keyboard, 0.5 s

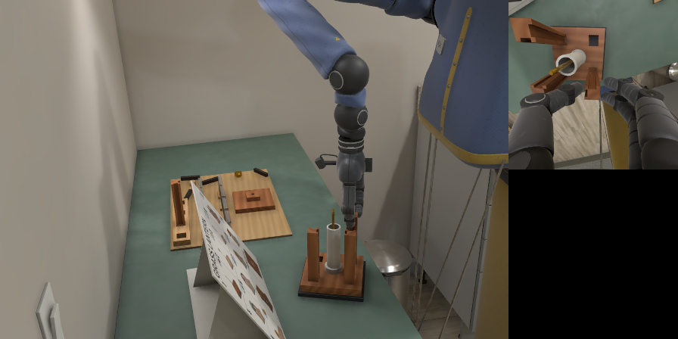R 203 678 1187, 2 100 -1, 26 0 97, 35, tips 0 -29 176, 15 28 178, -15 28 178. Base. Camera 850, -2 41 91, 100 6 0

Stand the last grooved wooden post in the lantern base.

> a51 r52 w27 q1 x1
